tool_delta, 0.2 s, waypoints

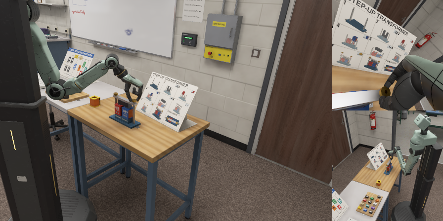R -154 508 1300, 1 100 0, 97 -1 25, 12, tips 19 33 148, 21 74 150, 8 54 76, -14 51 67. Base. Camera 1569, 3 40 92, 100 -7 0

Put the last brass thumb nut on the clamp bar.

R501500500499499527488t504517495i503484494m500499501r500499501 B500500500
